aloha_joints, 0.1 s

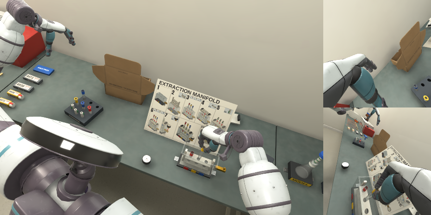R joints 119 68 -70 117 110 -66 -23, 637 -218 188, 1 5 -100, 33 94 6, 1, tips 22 44 153, 24 73 155, 9 56 79. L joints 34 77 46 107 82 -99 8, 547 638 321, 0 0 -100, -100 0 0, 119, tips 21 14 152, 30 -130 154, 6 -130 154. Torso joints 284. Camera 39 -313 1063, 56 33 -76, 61 -78 11
[0.600, 1.346, 0.799, 1.870, 1.435, -1.729, 0.137, 1.00, 0.021, 0.014, 0.152, 0.030, -0.130, 0.154, 0.006, -0.130, 0.154, 2.075, 1.194, -1.213, 2.044, 1.911, -1.157, -0.403, 0.00, 0.022, 0.044, 0.153, 0.024, 0.073, 0.155, 0.009, 0.056, 0.079, 0.284]

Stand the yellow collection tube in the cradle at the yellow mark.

[0.600, 1.346, 0.799, 1.870, 1.435, -1.729, 0.137, 1.00, 0.021, 0.014, 0.152, 0.030, -0.130, 0.154, 0.006, -0.130, 0.154, 2.053, 1.199, -1.217, 2.050, 1.899, -1.137, -0.413, 0.00, 0.024, 0.063, 0.147, 0.027, 0.054, 0.148, 0.009, 0.056, 0.079, 0.284]
